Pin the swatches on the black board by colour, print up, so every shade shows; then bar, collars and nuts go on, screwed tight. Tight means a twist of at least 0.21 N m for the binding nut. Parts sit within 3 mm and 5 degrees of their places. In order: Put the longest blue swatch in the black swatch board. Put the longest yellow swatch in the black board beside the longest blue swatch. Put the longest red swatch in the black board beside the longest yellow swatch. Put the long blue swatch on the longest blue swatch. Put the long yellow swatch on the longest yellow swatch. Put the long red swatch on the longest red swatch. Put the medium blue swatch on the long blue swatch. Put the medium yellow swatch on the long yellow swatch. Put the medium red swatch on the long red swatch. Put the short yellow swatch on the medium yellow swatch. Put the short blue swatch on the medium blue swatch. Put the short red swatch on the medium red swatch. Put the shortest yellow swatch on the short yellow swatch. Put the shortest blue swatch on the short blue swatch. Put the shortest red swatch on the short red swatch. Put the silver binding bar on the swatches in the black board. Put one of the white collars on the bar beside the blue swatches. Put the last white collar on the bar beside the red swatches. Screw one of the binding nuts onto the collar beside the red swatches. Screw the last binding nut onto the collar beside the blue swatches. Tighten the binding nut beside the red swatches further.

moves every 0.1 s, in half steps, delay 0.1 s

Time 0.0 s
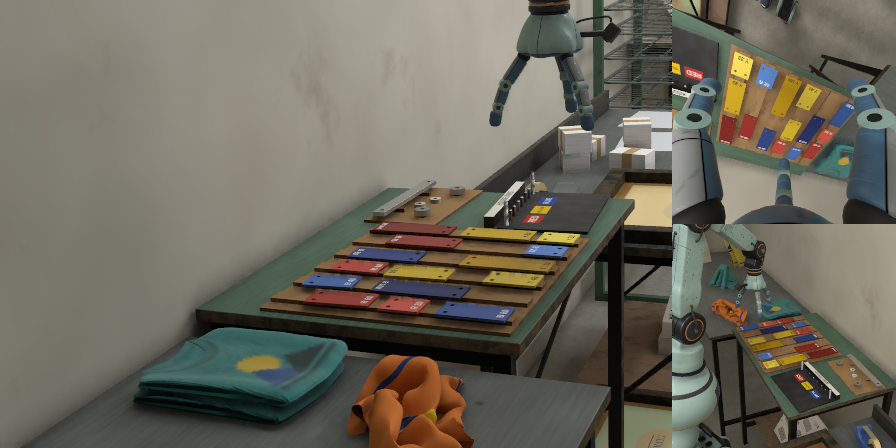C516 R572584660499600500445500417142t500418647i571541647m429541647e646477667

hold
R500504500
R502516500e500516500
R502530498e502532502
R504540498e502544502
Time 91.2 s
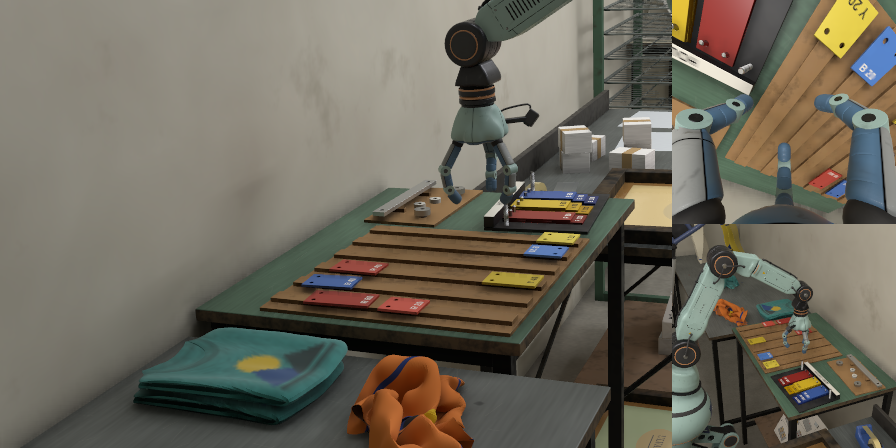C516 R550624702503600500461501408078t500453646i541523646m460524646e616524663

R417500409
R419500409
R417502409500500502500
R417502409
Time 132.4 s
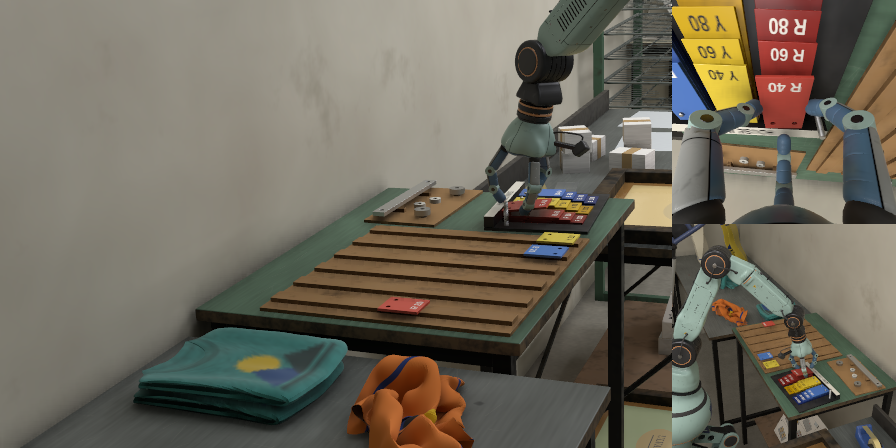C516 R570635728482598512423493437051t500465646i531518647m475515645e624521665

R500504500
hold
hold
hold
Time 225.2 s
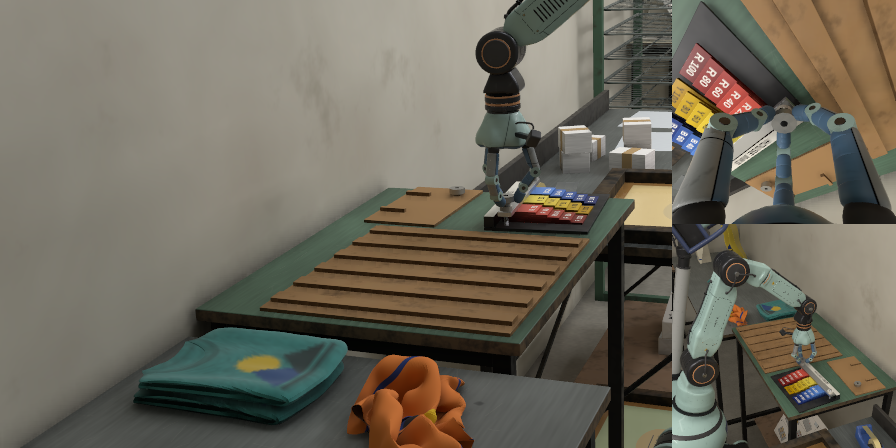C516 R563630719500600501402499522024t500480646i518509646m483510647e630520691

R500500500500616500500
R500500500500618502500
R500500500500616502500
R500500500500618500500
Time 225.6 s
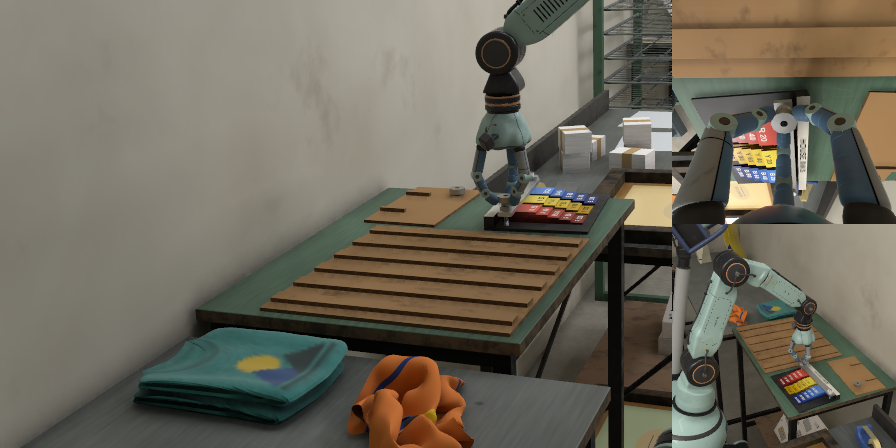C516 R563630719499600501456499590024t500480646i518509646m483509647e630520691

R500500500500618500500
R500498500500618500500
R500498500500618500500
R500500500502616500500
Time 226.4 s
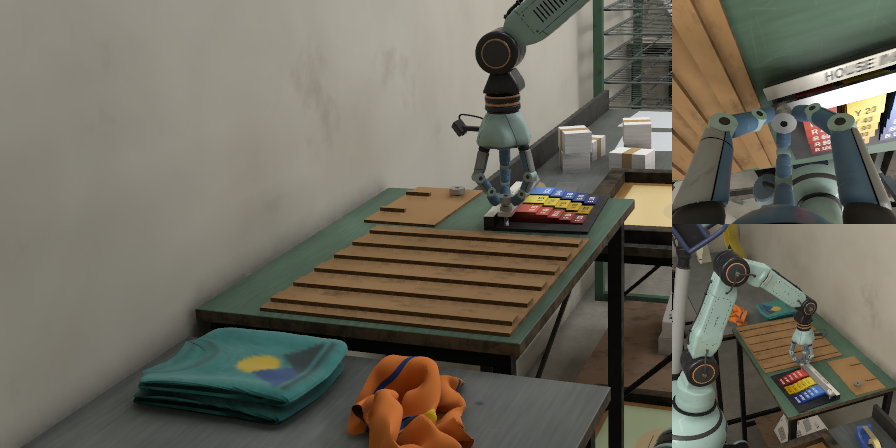C516 R563630719500600500597500523024t500480646i517509646m482509647e630520691

R500498500500568500500
R500498502502522500500
R500500502502504500500
hold
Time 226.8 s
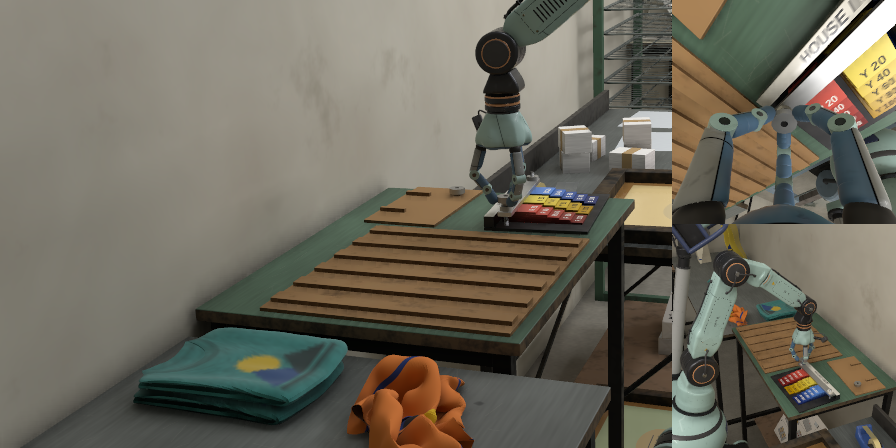C516 R563630719499600501598501482024t500480646i517509646m482510647e630520691

hold
R500498500500496500500t500504498i494498497m506497497
R500498500500490500500t500501500i499500500m501500500
R500500502500470500500t500498500i502501500m498501500
R500500502500444500500t500496500i503502500m497502500
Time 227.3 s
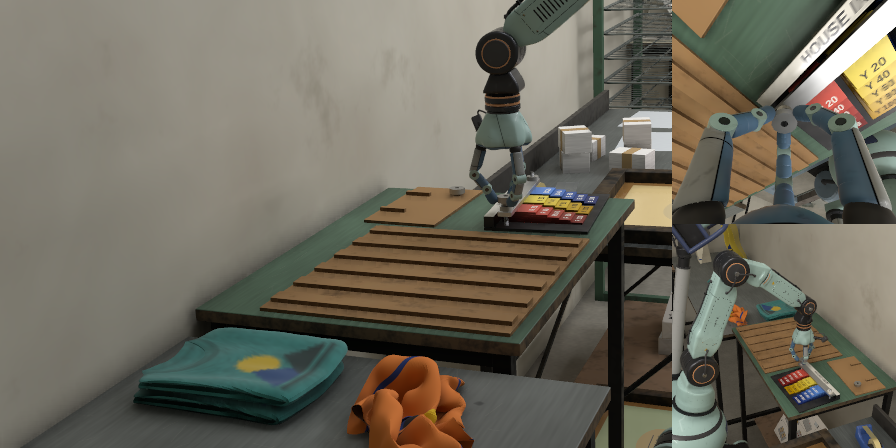C516 R563630719499600501599501485025t500480646i518510647m482510647e630520691

R500500500500416500500t500495500i504502500m497502500
R500500500500394500500t500497500i503501500
R502500500500384500500t500498500i502501500m498501500
R502500500500382498500
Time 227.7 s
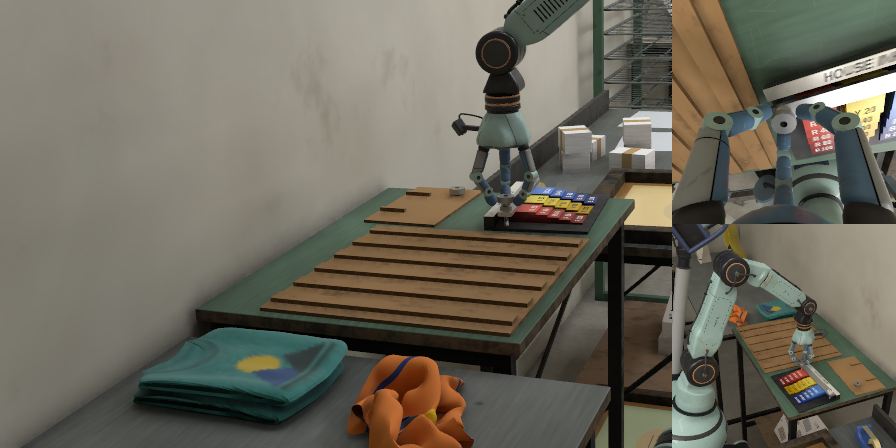C516 R563630719499600501590500544034t500475646i521512647m478512647e630520691

R500500500500382498500i501501500
R498500500498382500500
R500500500498382500500
R500500500500384500500
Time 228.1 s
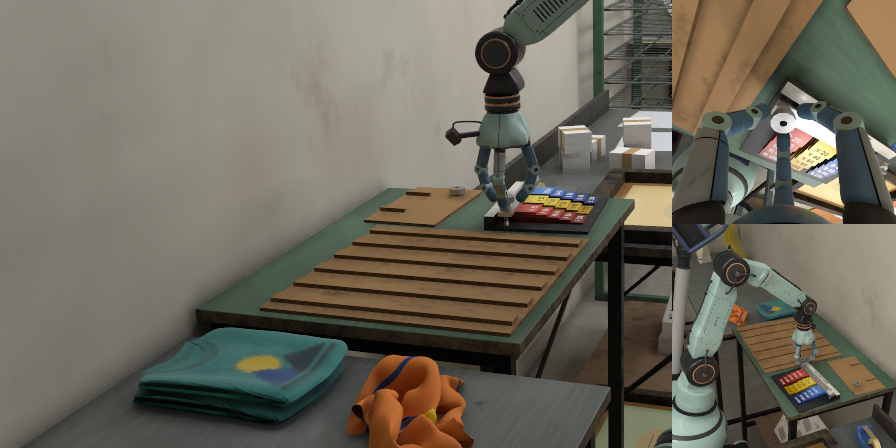C516 R563630719500600500522500598036t500474646i522513647m477513647e630520691

R500500500500382500500
R500500500500380500500
R500500500500384500500
R500500500500382500500
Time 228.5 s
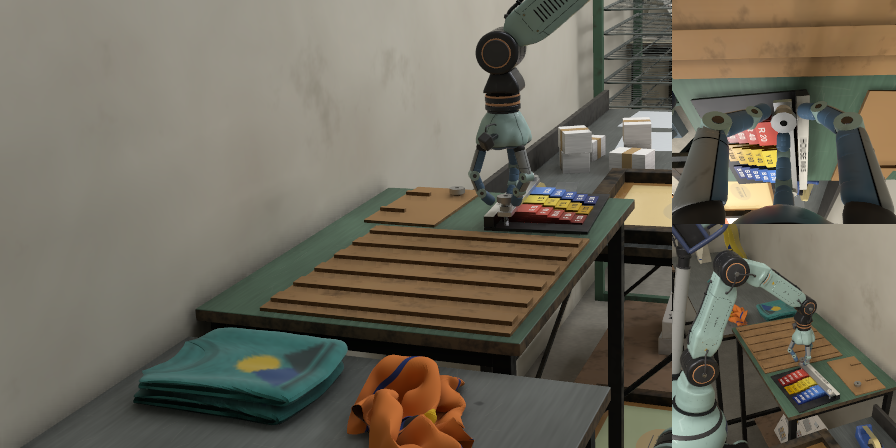C516 R563630719499600501438499578036t500474646i523513647m477513647e631520691

R500500500500384498500
R500500500500384498500
R500500500500382500500
R500500500500384500500
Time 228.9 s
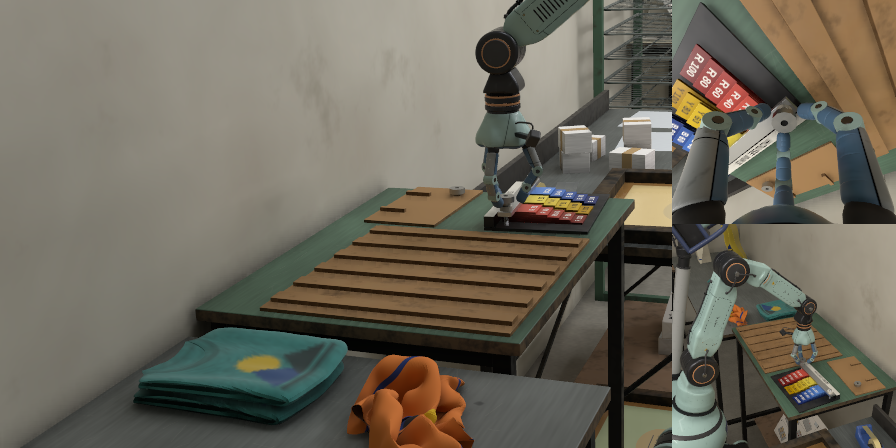C516 R563630719500600501400500500036t500474646i523513647m477513647e630520691

R500500500500384500500
R500500500500382498500
R500500500500382498500
R500500500500382500500
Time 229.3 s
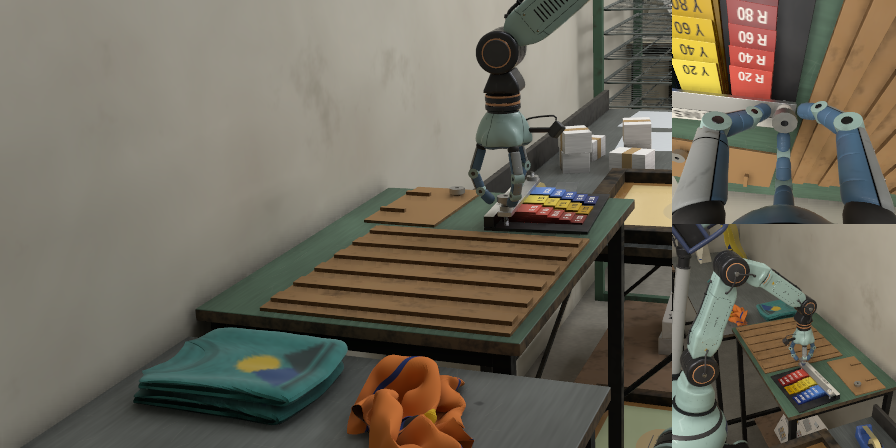C516 R563630719500600501437500422036t500474646i523513647m477513647e630520691

R500500500498382500500
R500500500500384500500
R500500500500384500500
R500500500500388500500
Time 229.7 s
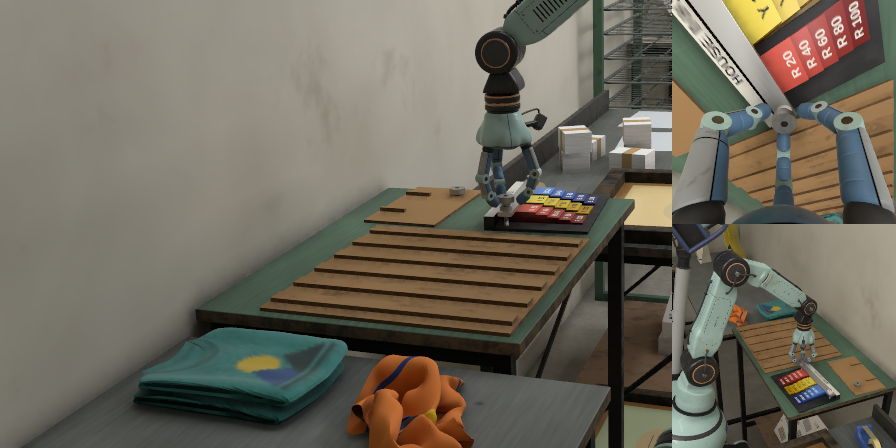C516 R563630719500600500522500402036t500474646i523513647m477513647e630520691

R500500500500408500500
R500500500500436500500
R500500500500466500500
hold
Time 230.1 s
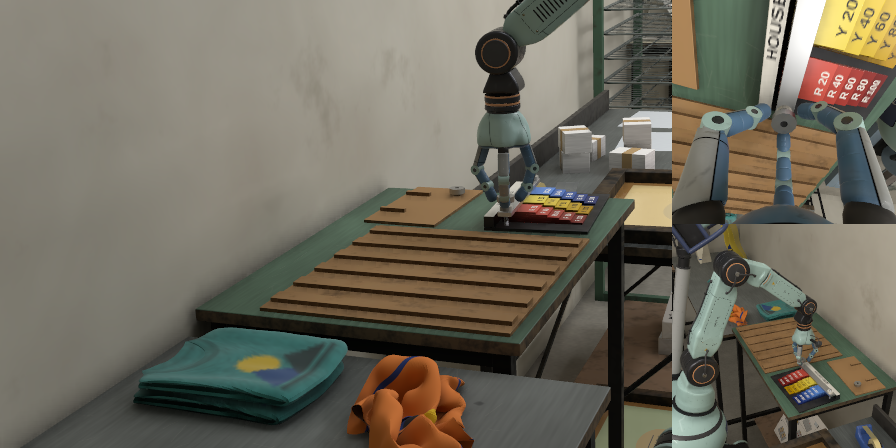C516 R563630719500600501579501438036t500474646i523513647m477513647e630520691

hold
R500500500500502500500t500504500i496497500m505498500
R500500500500504500500
R500500500500506500500t500504500i496497500m505497499
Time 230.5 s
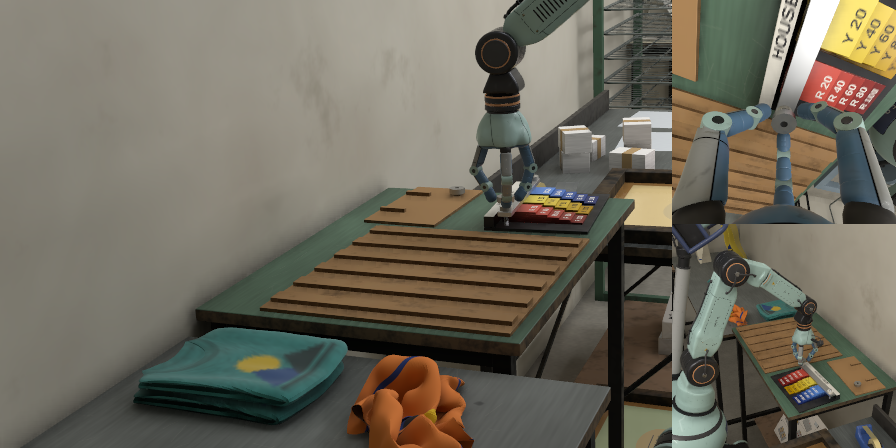C516 R563630719500600501582501442034t500475646i522513647m478512647e630520691

R500500500500508500500t500504500i495498500m505497499
R500500500500514500500t500504501i495498500m501499500
R500500500500526500500t500501500i497499499m503498499
R500500500500552500500t500504497i493497496m508495496
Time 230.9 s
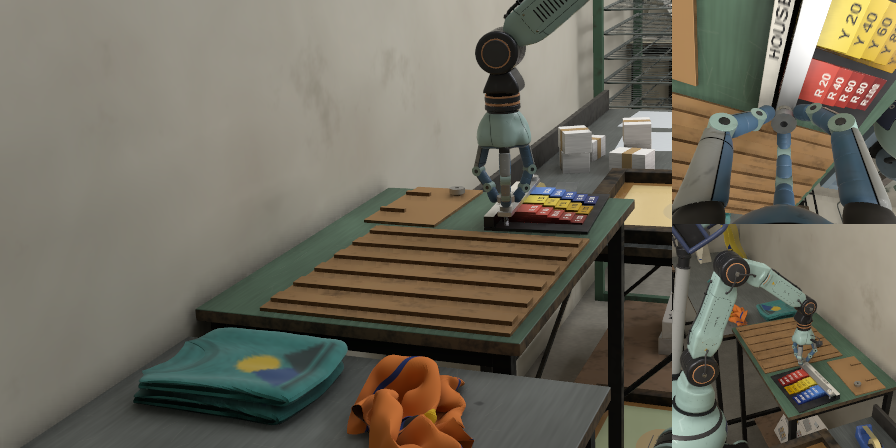C516 R563630719500600501577501437026t500480647i518510647m481511647e630520691

R500500500500578500500t500505496i492496495m509494495
R498500500500598500500t500506497m508493496
R498500500500610500500i492496496m508493495
R500498500500616500500t500507497i490495495m509492495
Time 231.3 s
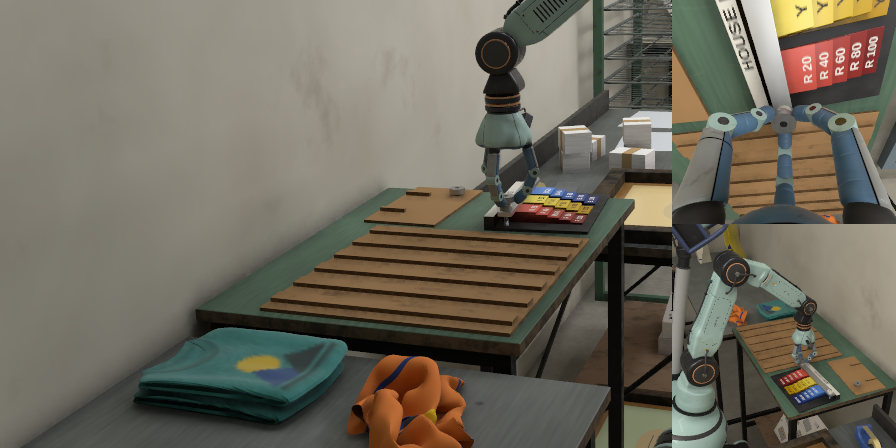C516 R563630719500600500533500406024t500480646i517510646m483511646e630520691

R500498500502620500500m509491495
R500498502502620500500
R500498502500618500500i490495496
R500498502500618500500
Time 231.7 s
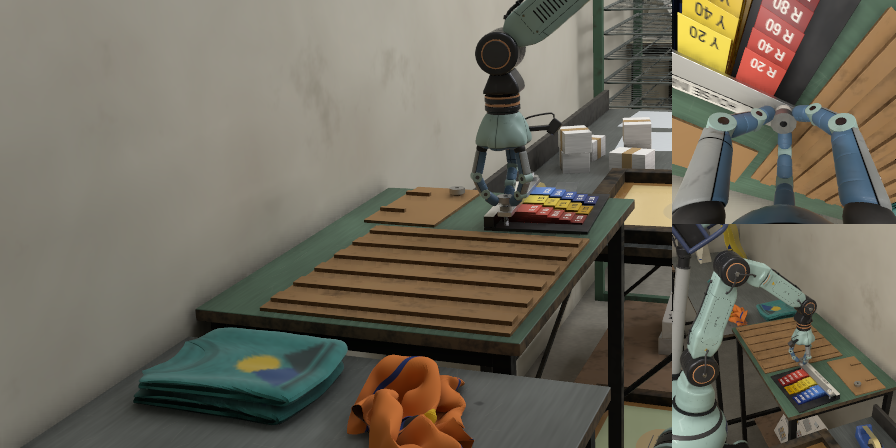C516 R563630719500600501447500415024t500480646i517509646m483511646e630520691

R500498502500618500500
R500498500500618500500
R500498500500618500500
R500500502500618500500
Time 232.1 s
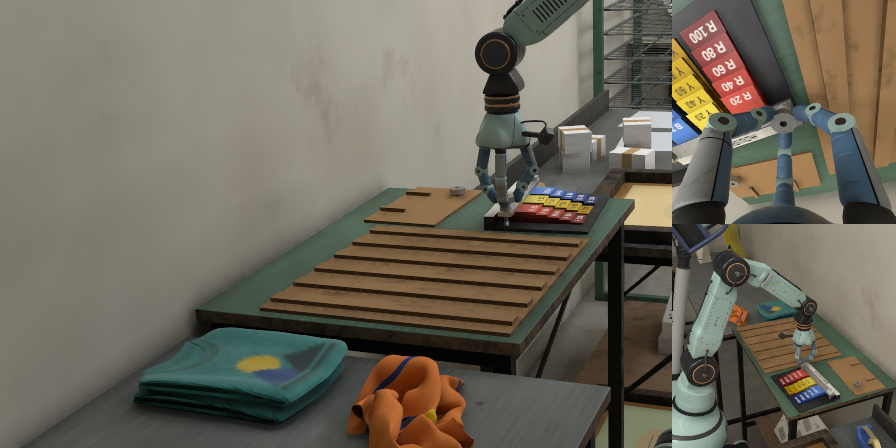C516 R563630719500600500401500488024t500480646i517509646m483511646e630520691

R502500502500620500500
R502498500502618500500t500508497m508491496
R502498500502616500500
R502500500500618500500
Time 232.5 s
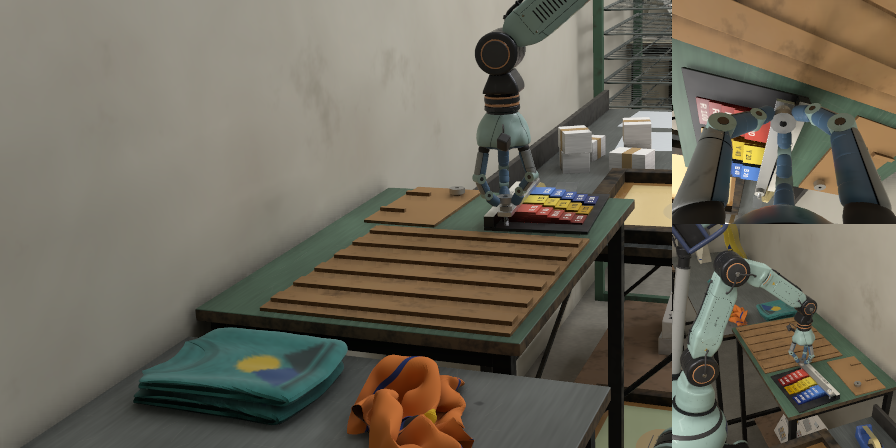C516 R563630719500600501429499570024t500480646i517509646m483510646e630520691

R502500500500618500500
R500500500500618500500
R500500498500618500500
R500498498500616500500i491495496m508490495
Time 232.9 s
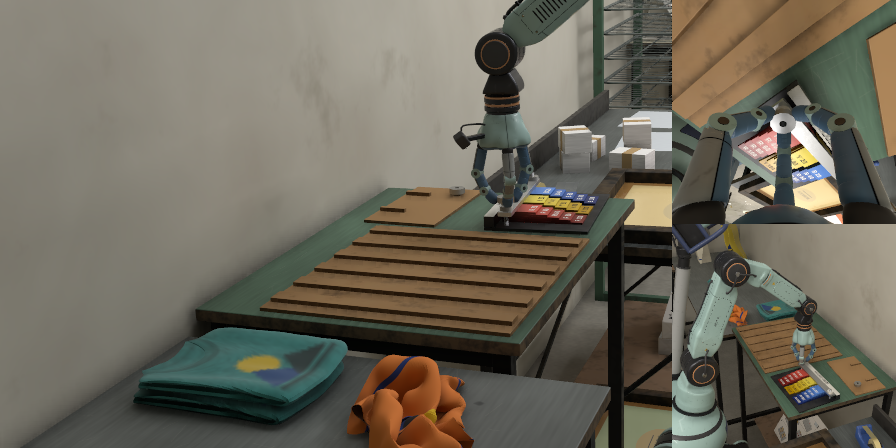C516 R563630719500600500511500599023t500480646i517509646m483510647e630520691

R500500498500616500500
R500500498502618502500
R500498498502618500500
R500500498500618500500
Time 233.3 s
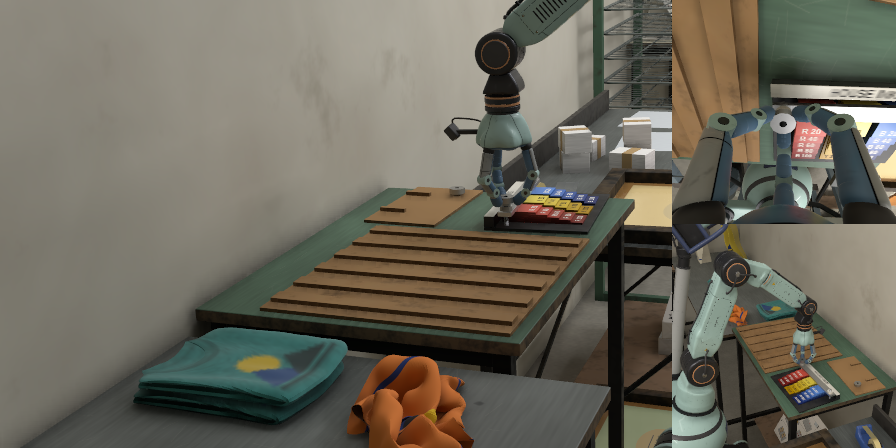C516 R563630719500600500584500554024t500480646i517509646m483510647e630520691

R498500500500610500500
R498498500500566500500
R498500500500524500500
hold
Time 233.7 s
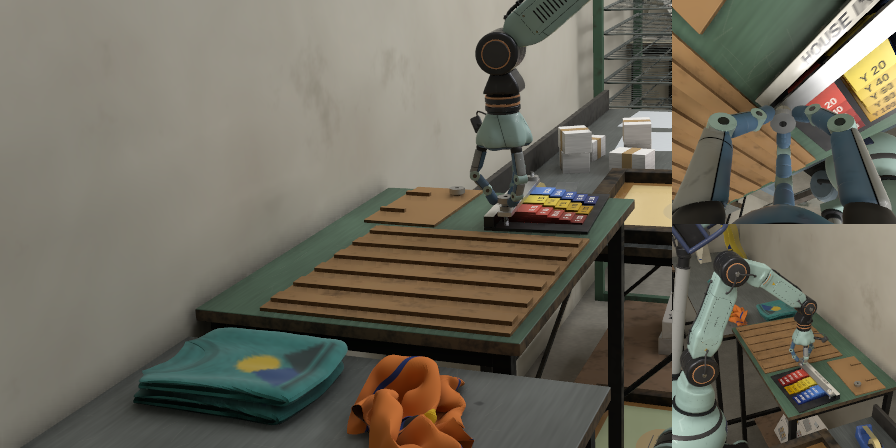C516 R563630719500600500599500484024t500480646i517509646m483509647e630520691

hold
hold
R498500500500498502500t500504498i496497498m505495497
R498500500500492502500t500499500i500499500m501500500
R498498500500468500500t500498500i502501500m498501500
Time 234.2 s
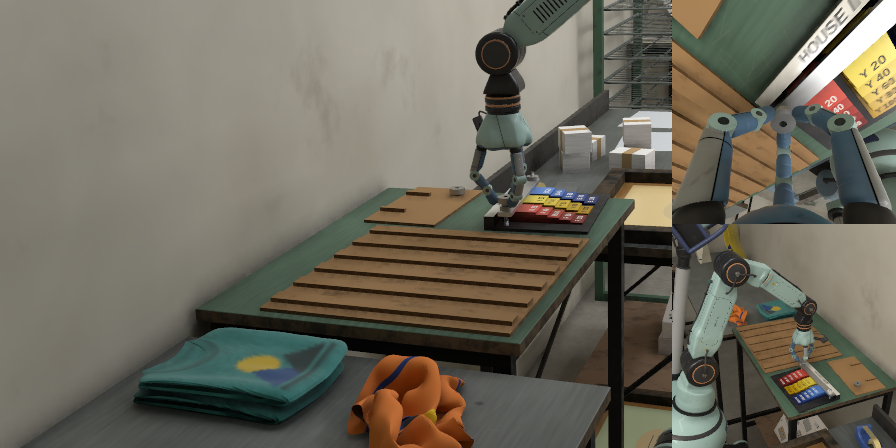C516 R563630719499600500598501482024t500480646i517510646m482510647e630520691

R498500500500442500500t500496500i504502500m496502500
R498500500500416500500t500496500
R500500500500394500500t500498500
R500500500500384500500t500499500i502501500m498501500
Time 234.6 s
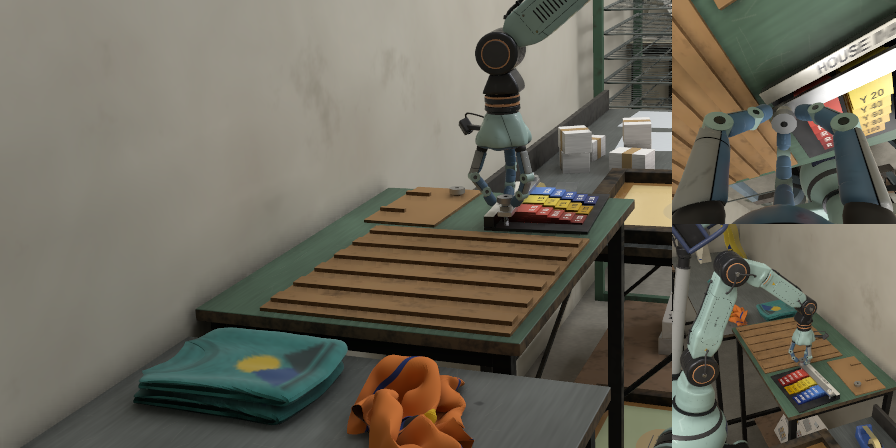C516 R563630719499600500599501514030t500476646i520511646m480511647e630520691

R500500500500382500500m499501500
R500500500500382500500t500499500
R500500500500382500500i501501500
R500500500500384500500
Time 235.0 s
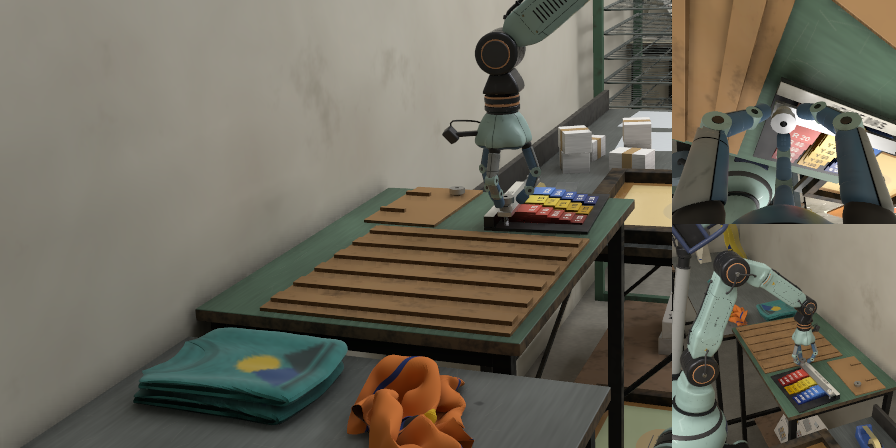C516 R563630719500600501543500590035t500474646i522513646m478513647e630520691

R500500500500382500500
R500500500498382500500
R500500500498382498500
R500500500500382500500
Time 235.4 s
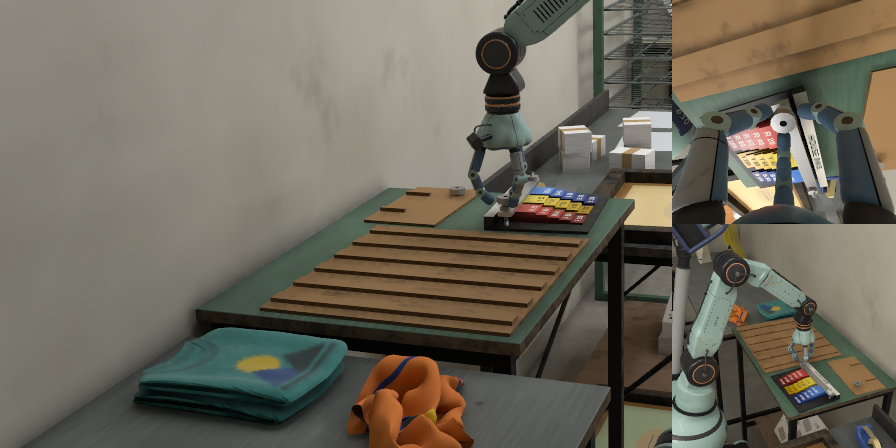C516 R563630719499600501467499594036t500474646i523513646m478513647e630520691

R500500500500382500500
R502500500500384500500
R500500500500384500500
R500500500500382500500
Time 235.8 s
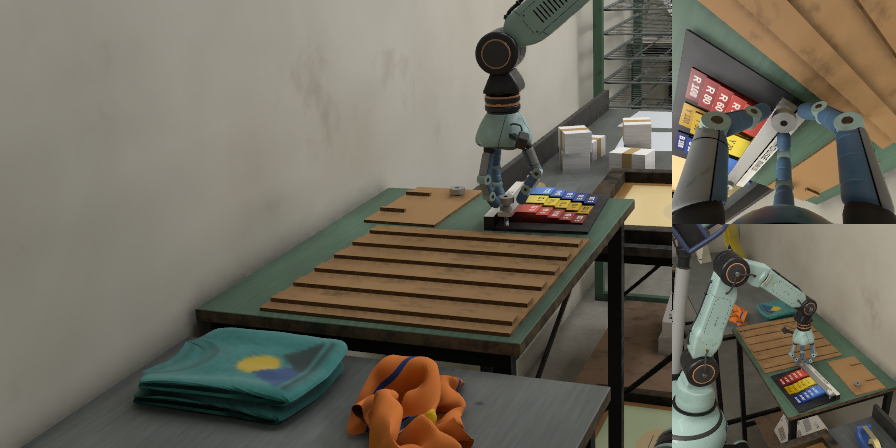C516 R563630719499600500403499523036t500474646i523513646m478513647e630520691

R500500500500382500500
R500500500500384500500
R500500500500382500500
R500500500500384500500
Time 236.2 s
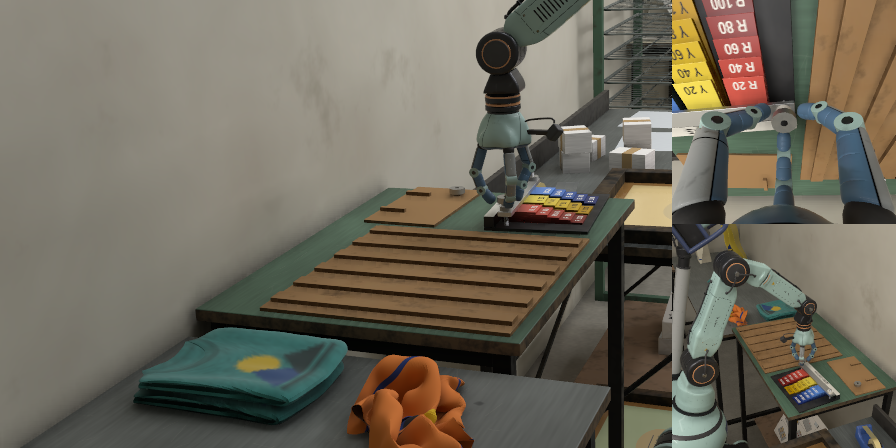C516 R563630719499600500422499438036t500474646i523513646m478513647e630520691

R500500500500384500500
R500500500500382500500
R500500500500382500500
R500500500500382500500
